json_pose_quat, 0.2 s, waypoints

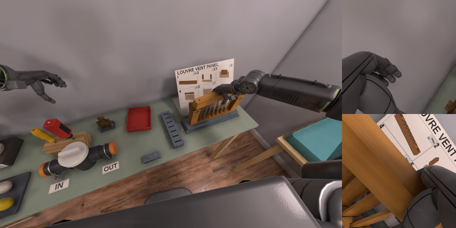R 521 -345 990, 4 -6 -100, 93 36 1, 56, tips 12 5 104, 17 76 105, 4 71 105, -10 70 103, -23 85 87. L 514 340 1151, 14 -3 -99, -97 17 -14, 63, tips 13 -2 104, 18 -77 105, 4 -77 105, -11 -77 102, -23 -76 91. Base. Head -10 52. Camera 127 -13 1432, 61 -11 -79, -18 -98 0
{"right": {"position": [0.521, -0.345, 0.990], "rotation": [0.033, 0.568, 0.822, -0.014], "gripper": 0.056, "thumb": [0.012, 0.005, 0.104], "index": [0.017, 0.076, 0.105], "middle": [0.004, 0.071, 0.105], "ring": [-0.010, 0.070, 0.103], "little": [-0.023, 0.085, 0.087]}, "left": {"position": [0.514, 0.340, 1.151], "rotation": [0.044, -0.641, 0.764, -0.055], "gripper": 0.063, "thumb": [0.013, -0.002, 0.104], "index": [0.018, -0.077, 0.105], "middle": [0.004, -0.077, 0.105], "ring": [-0.011, -0.077, 0.102], "little": [-0.023, -0.076, 0.091]}, "base": [0.000, 0.000, 0.000], "head": [-0.176, 0.906]}

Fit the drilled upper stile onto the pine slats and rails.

{"right": {"rotation": [0.034, 0.568, 0.822, -0.013], "gripper": 0.059, "thumb": [0.013, 0.003, 0.104], "index": [0.018, 0.076, 0.105], "middle": [0.003, 0.074, 0.105], "ring": [-0.010, 0.074, 0.102], "little": [-0.024, 0.087, 0.086]}, "left": {"thumb": [0.013, -0.001, 0.104], "little": [-0.023, -0.078, 0.090]}}
